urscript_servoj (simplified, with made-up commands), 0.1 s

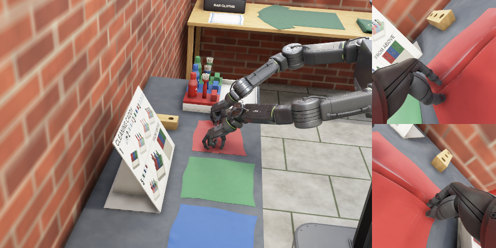R joints 75 20 -100 63 49 -48 64, 670 -102 14, 0 1 -100, 100 0 0, 3, tips 13 28 106, 22 44 106, 6 43 106, -8 34 56, -18 33 49. L joints 79 18 -107 62 53 -46 67, 670 99 13, 0 0 -100, -100 0 0, 29, tips 13 -10 104, 20 -40 105, 5 -64 105, -8 -34 56, -18 -33 50. Torso joints 762. Base. Camera 633 1631 996, 9 -86 -50, -99 -13 4
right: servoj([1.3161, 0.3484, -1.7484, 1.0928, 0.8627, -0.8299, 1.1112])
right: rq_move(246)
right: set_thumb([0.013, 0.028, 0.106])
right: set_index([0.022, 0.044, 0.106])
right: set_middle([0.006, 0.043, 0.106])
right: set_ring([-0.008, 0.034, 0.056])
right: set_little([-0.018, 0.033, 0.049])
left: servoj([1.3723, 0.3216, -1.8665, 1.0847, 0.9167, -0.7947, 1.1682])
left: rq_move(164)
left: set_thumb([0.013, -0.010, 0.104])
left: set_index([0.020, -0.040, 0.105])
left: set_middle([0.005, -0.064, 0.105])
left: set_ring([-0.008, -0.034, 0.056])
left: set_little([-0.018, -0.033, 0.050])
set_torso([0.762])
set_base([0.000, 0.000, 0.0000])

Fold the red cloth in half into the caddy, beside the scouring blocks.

right: servoj([1.3113, 0.3415, -1.7481, 1.0747, 0.8706, -0.8231, 1.1000])
right: rq_move(255)
right: set_thumb([0.016, 0.059, 0.092])
right: set_index([0.015, 0.027, 0.099])
right: set_middle([0.004, 0.029, 0.098])
right: set_ring([-0.008, 0.034, 0.053])
right: set_little([-0.017, 0.033, 0.047])
left: servoj([1.3649, 0.3128, -1.8666, 1.0650, 0.9226, -0.7865, 1.1585])
left: rq_move(255)
left: set_thumb([0.015, -0.041, 0.097])
left: set_index([0.017, -0.030, 0.100])
left: set_middle([0.005, -0.051, 0.101])
left: set_ring([-0.008, -0.034, 0.053])
left: set_little([-0.018, -0.033, 0.049])
set_base([0.000, 0.000, -0.0001])
